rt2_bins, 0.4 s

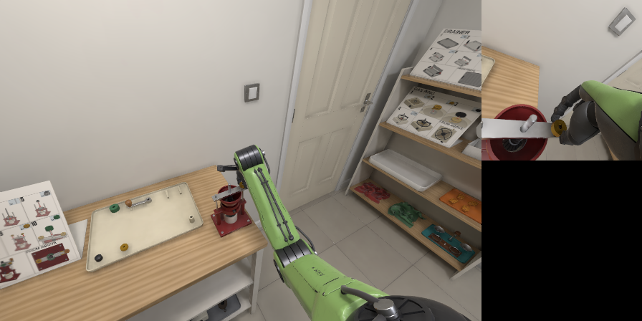R 612 -299 1052, -1 0 -100, 89 -45 0, 1, tips 2 35 124, 29 57 126, 7 45 69, -10 42 61. Base. Camera 127 -40 1581, 71 -36 -61, -46 -89 0

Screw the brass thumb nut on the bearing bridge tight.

0 128 128 128 128 128 128 255 131 126 128 125 130 128 128 128 128 128 128 128 128 128 128
